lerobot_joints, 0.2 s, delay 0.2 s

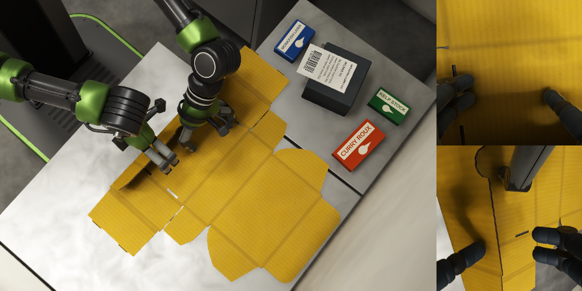R joints -24 3 90 4 -101 24, 494 -58 840, 51 0 -86, 86 0 51, 46, tips 0 -33 129, 12 31 131, -12 31 131. L joints -12 7 77 40 -73 78, 529 63 801, 25 -1 -97, -17 -98 -3, 80, tips 0 49 146, 12 -48 147, -12 -48 147. Torso joints 721. Base. Camera 764 -189 2030, -16 19 -97, 76 65 1
{"right_j1.pos": -24.0, "right_j2.pos": 2.6, "right_j3.pos": 89.9, "right_j4.pos": 4.0, "right_j5.pos": -101.1, "right_j6.pos": 24.4, "right_grip.pos": 37, "right_thumb_x.pos": 0.0, "right_thumb_y.pos": -32.6, "right_thumb_z.pos": 129.0, "right_index_x.pos": 11.5, "right_index_y.pos": 30.8, "right_index_z.pos": 130.6, "right_middle_x.pos": -11.5, "right_middle_y.pos": 30.8, "right_middle_z.pos": 130.6, "left_j1.pos": -11.9, "left_j2.pos": 6.6, "left_j3.pos": 76.9, "left_j4.pos": 39.8, "left_j5.pos": -72.9, "left_j6.pos": 78.0, "left_grip.pos": 63, "left_thumb_x.pos": 0.0, "left_thumb_y.pos": 49.1, "left_thumb_z.pos": 145.6, "left_index_x.pos": 11.5, "left_index_y.pos": -47.7, "left_index_z.pos": 146.7, "left_middle_x.pos": -11.5, "left_middle_y.pos": -47.6, "left_middle_z.pos": 146.6, "t1.pos": 721.1, "forward.pos": 0.0, "left.pos": 0.0, "turn_left.pos": 0.0}

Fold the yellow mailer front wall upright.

{"right_j1.pos": -23.2, "right_j2.pos": 4.5, "right_j3.pos": 87.2, "right_j4.pos": 4.0, "right_j5.pos": -100.8, "right_j6.pos": 23.6, "right_grip.pos": 33, "right_thumb_x.pos": 0.0, "right_thumb_y.pos": -27.4, "right_thumb_z.pos": 128.2, "right_index_x.pos": 11.5, "right_index_y.pos": 31.1, "right_index_z.pos": 130.7, "right_middle_x.pos": -11.5, "right_middle_y.pos": 31.1, "right_middle_z.pos": 130.7, "left_j1.pos": -12.3, "left_j2.pos": 6.9, "left_j3.pos": 73.6, "left_j4.pos": 39.6, "left_j5.pos": -71.0, "left_j6.pos": 76.9, "left_grip.pos": 70, "left_thumb_x.pos": 0.0, "left_thumb_y.pos": 56.0, "left_thumb_z.pos": 145.9, "left_index_x.pos": 11.5, "left_index_y.pos": -48.1, "left_index_z.pos": 146.7, "left_middle_x.pos": -11.5, "left_middle_y.pos": -49.6, "left_middle_z.pos": 148.3, "t1.pos": 719.6, "forward.pos": 0.1, "left.pos": -0.1, "turn_left.pos": 0.0}
